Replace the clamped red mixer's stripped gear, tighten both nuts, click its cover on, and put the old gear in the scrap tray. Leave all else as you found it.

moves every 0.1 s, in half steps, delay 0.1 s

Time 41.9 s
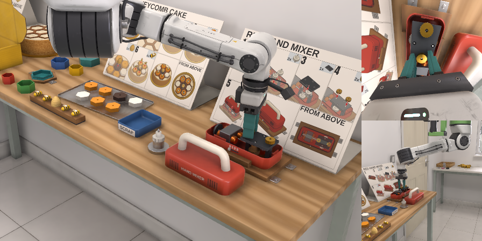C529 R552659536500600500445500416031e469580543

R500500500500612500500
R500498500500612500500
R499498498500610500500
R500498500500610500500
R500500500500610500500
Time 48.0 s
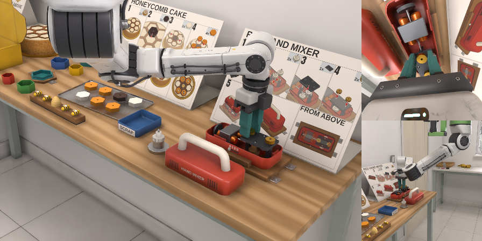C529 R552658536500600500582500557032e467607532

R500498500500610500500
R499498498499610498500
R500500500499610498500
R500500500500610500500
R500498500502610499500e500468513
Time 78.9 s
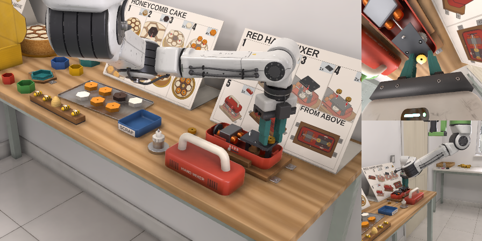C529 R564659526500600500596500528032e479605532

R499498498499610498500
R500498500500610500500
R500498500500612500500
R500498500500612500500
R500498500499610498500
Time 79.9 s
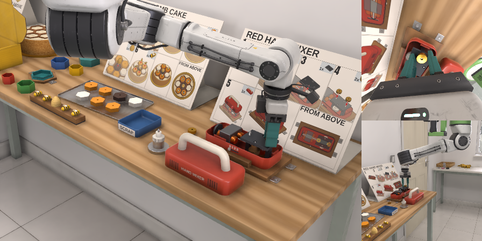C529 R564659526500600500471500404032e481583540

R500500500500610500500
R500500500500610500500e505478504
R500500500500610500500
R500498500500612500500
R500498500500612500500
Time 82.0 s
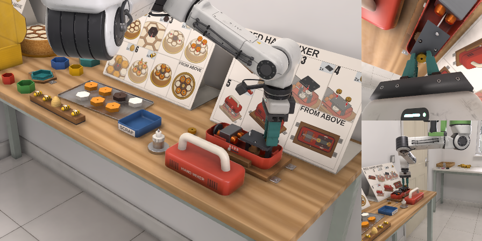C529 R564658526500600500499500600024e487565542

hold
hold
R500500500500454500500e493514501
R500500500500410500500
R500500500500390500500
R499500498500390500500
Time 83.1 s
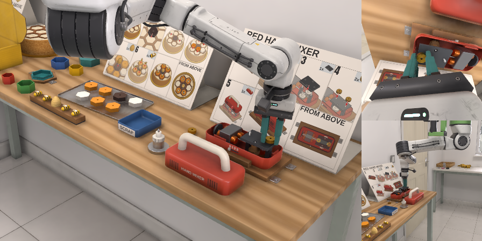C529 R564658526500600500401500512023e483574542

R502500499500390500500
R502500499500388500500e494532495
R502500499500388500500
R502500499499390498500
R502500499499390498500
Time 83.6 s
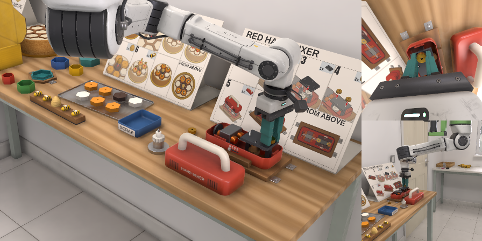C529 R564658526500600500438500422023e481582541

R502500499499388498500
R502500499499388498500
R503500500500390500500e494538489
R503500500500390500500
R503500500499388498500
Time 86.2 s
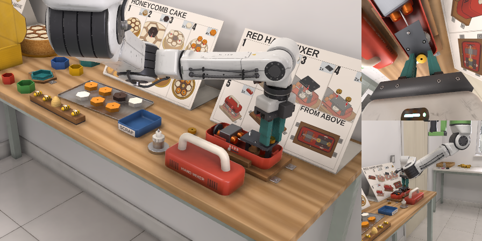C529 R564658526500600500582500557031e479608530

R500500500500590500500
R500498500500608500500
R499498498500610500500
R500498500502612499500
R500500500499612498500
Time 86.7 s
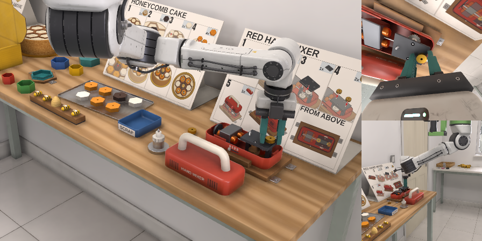C529 R564658526500600500595500468031e479597536

R499500498500610500500
R500498500500610500500
R500498500500612500500e503470510
R500498500500612500500
R500500497500610500500
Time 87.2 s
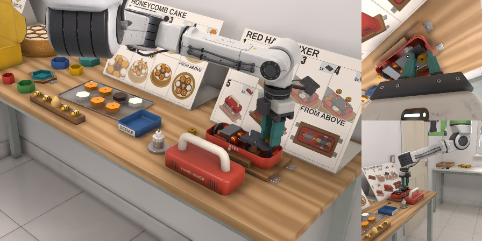C529 R564659526500600500522500402031e480588539

R500498500500610500500
R500500500500610500500
R500498500499610498500
R500498500500612500500e506476505
R500498500500612500500
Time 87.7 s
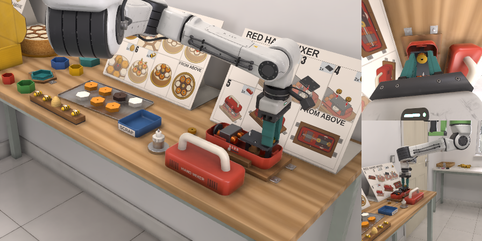C529 R564658526500600500428500430031e482579541

R499500498500610500500
R500498500500610500500
R500500500500610500500
R500498500500610500500
R499500498500612500500e508480501
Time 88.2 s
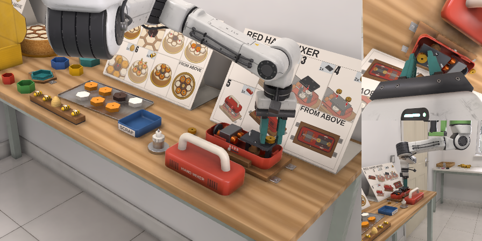C529 R564658526500600500403500524031e484572542

R500498500500612500500
R500500500500610500500
R500498500500610500500
R500500500500610500500
R500498500502604499500e507486499
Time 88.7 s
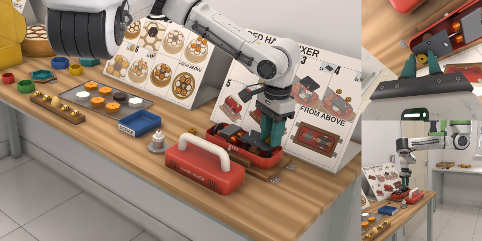C529 R564658526500600500470500595031e486566542

R500500500500566500500
R500498500500524500500
hold
R499498498500500500469
hold
R500500500
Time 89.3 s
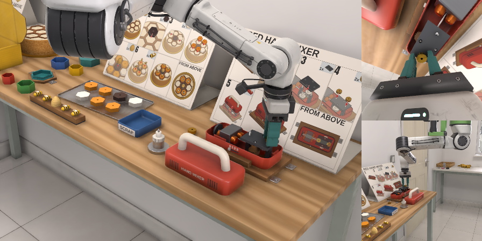C529 R564658526500600500499500600031e487565542

hold
hold
hold
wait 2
R500500500500454500500
R500500500500410500500
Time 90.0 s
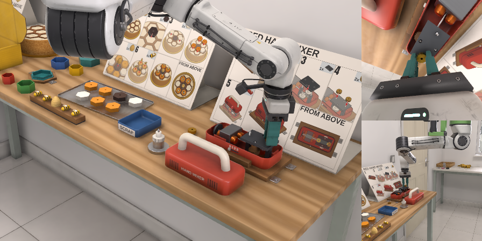C529 R564658526500600500495500600024e486566542

R500498500500392500500
R500498500500390500500e490524500
R500498500500388500500
R500498500500388500500
R500498500500390500500
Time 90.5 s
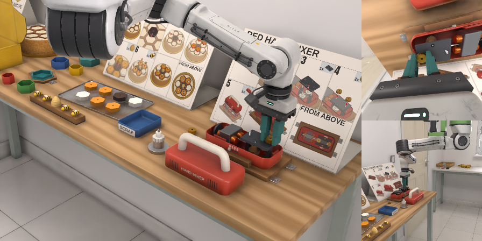C529 R564658526500600500419500559024e484570542

R500498500500390500500
R502498499498388501500
R502498499498388501500e492528496
R502498499500390500500
R502496499500390500500
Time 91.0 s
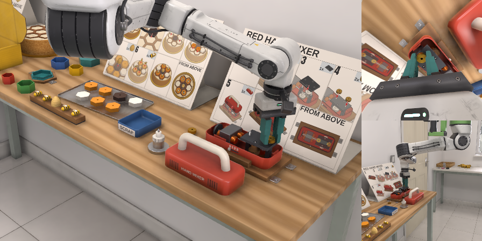C529 R564658526500600500412500453024e482578541

R502496499500388500500
R502496499500388500500
R502496499500390500500e492534493
R502496499499390498500
R502496499499390498500
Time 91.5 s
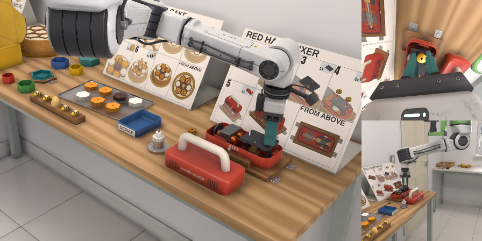C529 R564658526500600500494500400024e480586540

R503496500500388500500
R503496500500388500500
R503496500500390500500
R501496502500390500500e493540485
R501494502502388499500
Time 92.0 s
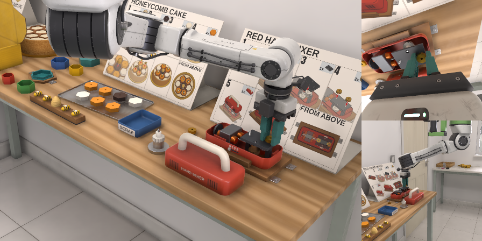C529 R564658526499600500582500443024e479595537

R500498500502388499500
R500500500500390500500
R500500500500390500500
R500498500500396500500
R500498500500434500500
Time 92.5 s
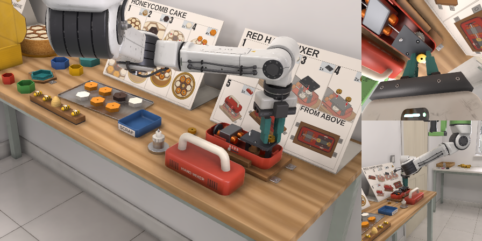C529 R564658526500600500592500540024e478605532

hold
R500500500500496500500
hold
hold
R500492500
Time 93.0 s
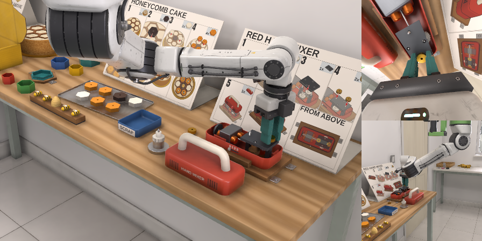C529 R564658526500600500582500557024e478606531

R502482499501506502500
R508474494501532502500
R514472489500562500500
R522480486500588500500
R528492484500604500500
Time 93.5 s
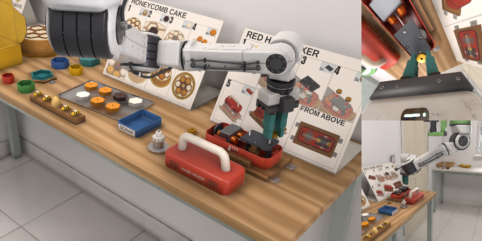C529 R566652524500600500596500529024e482599534

R528498484500612500500
R527498482499614498500
R527498482499614498500e528472504
R528500481500612500500
R529500482500612500500
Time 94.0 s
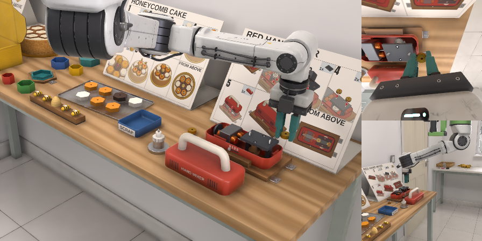C529 R573652520500600500574500433024e490590536

R528500484500614500500
R527504482499614498500
R528508481499614498500
R528516484500614500500
R527532482500608500500e535498486
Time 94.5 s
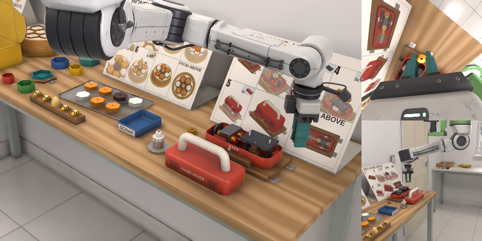C529 R581654515500600500479500402024e499582535

R519562488500576500500e524524482
R509590493500542497500
R503586498500518497500
R500568500
R500546500
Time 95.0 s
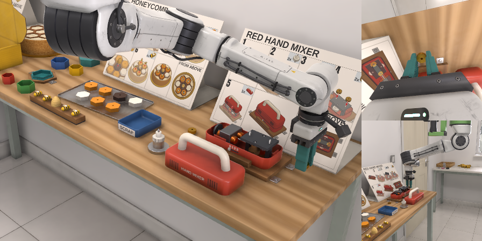C529 R585672513500600500435500424024e503591530

R499530498500500500511
R500512500
R500502500
hold
hold
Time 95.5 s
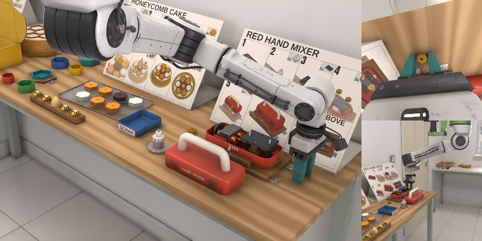C529 R585677513500600500435500424035e504593529

hold
R500474500
R500446500
R500420500
R494410502500500500539
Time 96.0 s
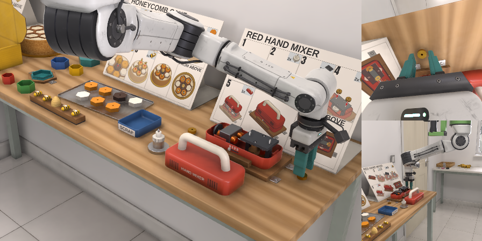C529 R585668513500600500435500424035e503588532

R478412514
R458428527
R437458543
R424484552e422496527
R418500554
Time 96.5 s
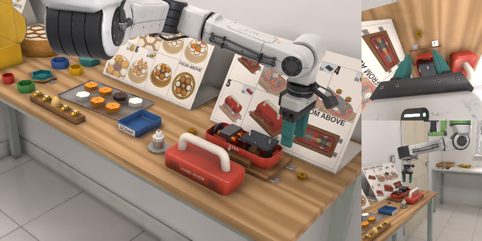C529 R572653521501600500435500424064e489579539

R421504551
R438516541
R460530526
R481538512
R494538505
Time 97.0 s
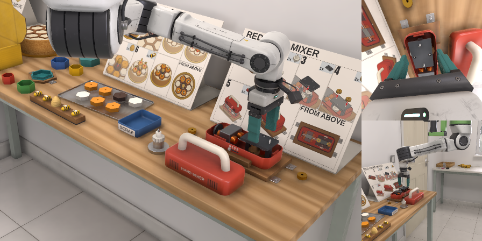C529 R558658531501600500435500424074e474581542

R498524501
hold
hold
R502498499500500500460
R502498499500500500460
R500500500500500500460
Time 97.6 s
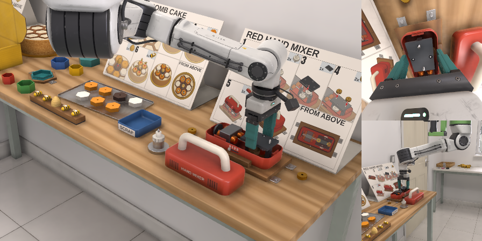C529 R558661531500600500435500424074e475583541

R500500500
R500500500500500500460
R500498500500500500460
R500498500500500500490
R500498500500500500490
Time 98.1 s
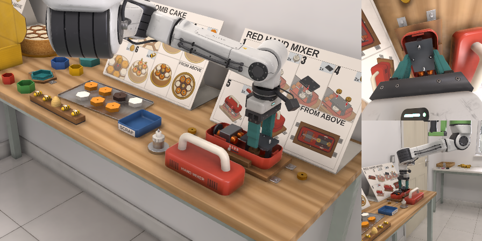C529 R558661531500600500435500424058e475583541

R500500500500500500490
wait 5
R499480498
R499460493
R503454468
R507462437
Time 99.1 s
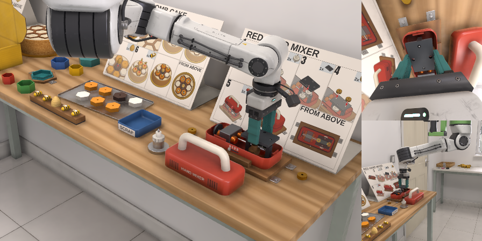C529 R558656530501600500435500424058e475580542

R510478411
R510494399
R512502392
R512504392e551524484
R511520400e550534479
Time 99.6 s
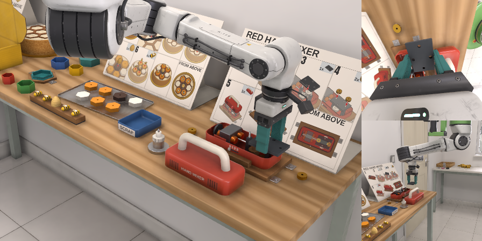C529 R561653505500600500435500424058e485582540

R508542413e546542474
R504572446e526552475
R501590479
R500584497
R500564500
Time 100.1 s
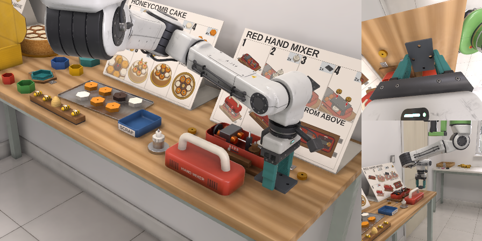C529 R562669490500600500435500424058e491594534

R500544500
R500528500500500500515
R498512501
hold
hold
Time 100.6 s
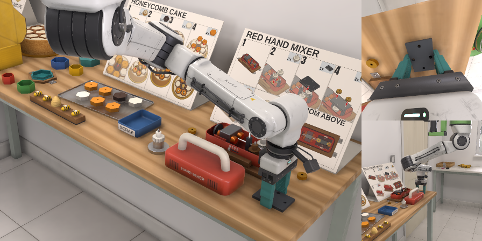C529 R562677490500600500435500424061e491597533

R499504498
hold
R501504502500500500500
hold
hold
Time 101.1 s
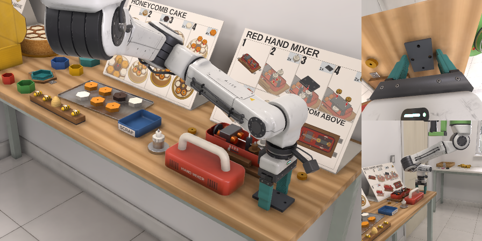C529 R562677490500600500435500424072e491597532

hold
R500474500
R500442500
R500412503
R499400508500500500460
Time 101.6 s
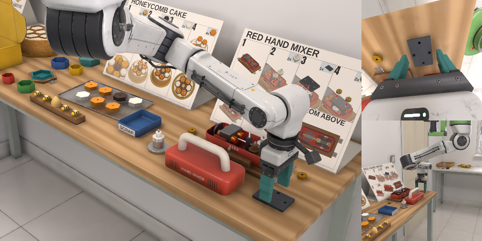C529 R562667490500600500435500424073e491592535

R493412536500500500460
R486434567500500500460e458456525
R481466590e446470522
R479488600500500500460e441478518
R477500604500500500466e444486513
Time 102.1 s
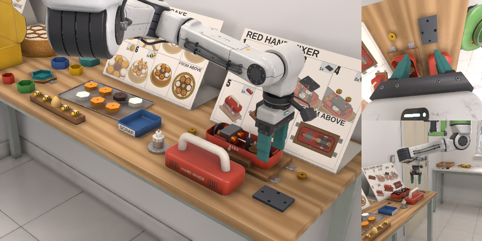C529 R559653508501600500435500424053e480581541

R477500601
R482502582
R488502560
R493502531
R497500510
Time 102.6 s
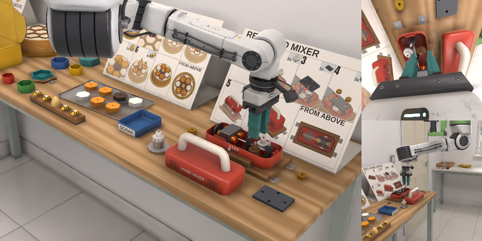C529 R555653527501600500435500424028e471579543

hold
hold
R500510500
R500522500
R500534500
R500538497
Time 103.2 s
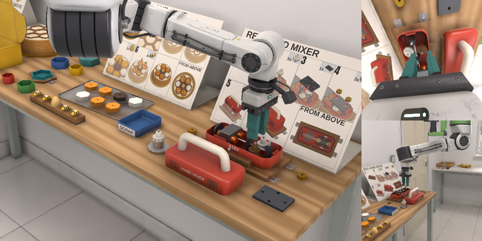C529 R555656527500600500435500424028e472581542

R500538500
R500534500
R499522498
hold
hold
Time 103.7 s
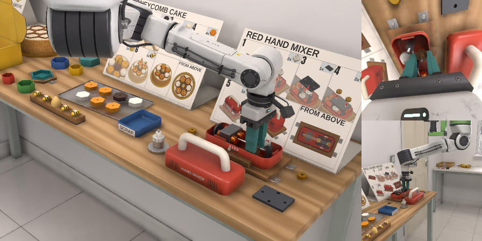C529 R555665527500600500435500424028e472585541

R500498500500500500472
hold
hold
R500500500
hold
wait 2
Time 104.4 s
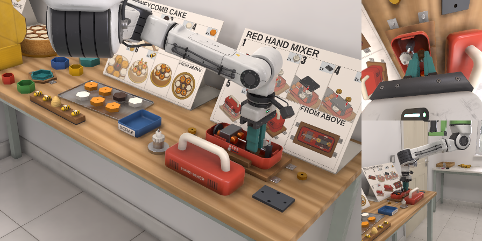C529 R555664527500600500435500424015e472585541

hold
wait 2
R500474500
R500446500
R495420504
R485414507
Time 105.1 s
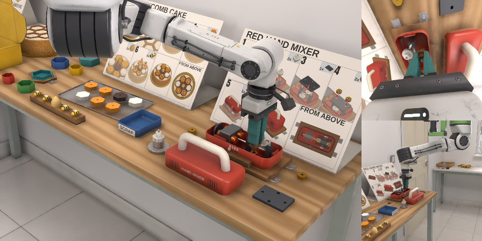C529 R554655527501600500435501424015e471579543

R456434524e452460510
R426466542e420480504
R412488553
R409498553
R409502553e412494487
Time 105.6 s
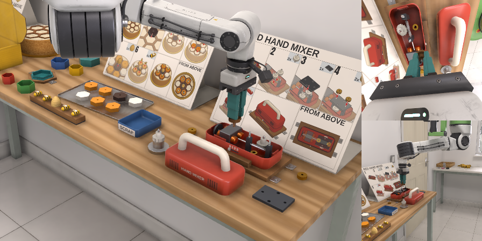C529 R536646538501600500435500424015e451572543

R409500553e411508480
R409500553e414502478
R409500553e418508472
R408500554e420510468
R408500554
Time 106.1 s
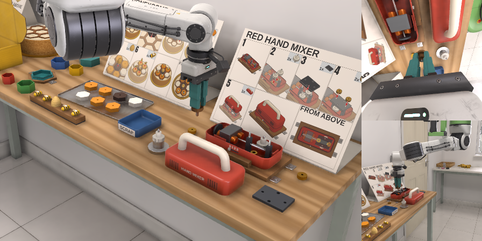C529 R515646550501600500435500424015e432573539

R409500553501500502500e434502467
R409500553e439502467
R409502553e444498467
R409502553e452492471
R414506549e458494472
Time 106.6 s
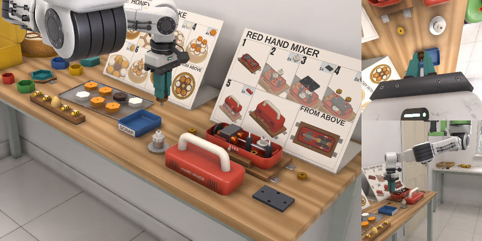C529 R488646566500600500435500424015e412573528

R421516546e465502474
R448530530
R477540513
R495528504
hold
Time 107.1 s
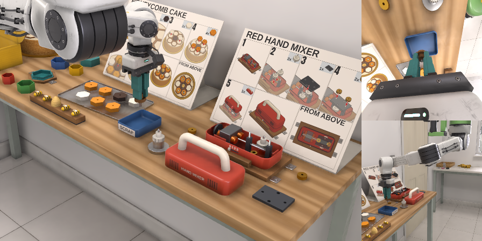C529 R476653573500600500435500424015e408576525

hold
hold
R499528498
R499556498
R502566499
R500556500
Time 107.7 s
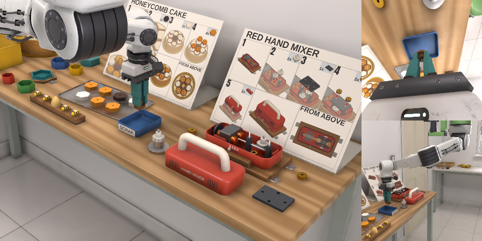C529 R476661573500600500435500424015e409581524

R500542500
R500526500500500500518
R502512499
hold
hold
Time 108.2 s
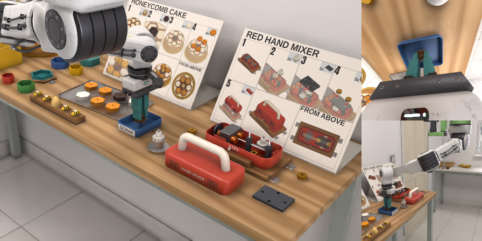C529 R476669573500600500435500424015e410584524

hold
hold
hold
hold
R500478500
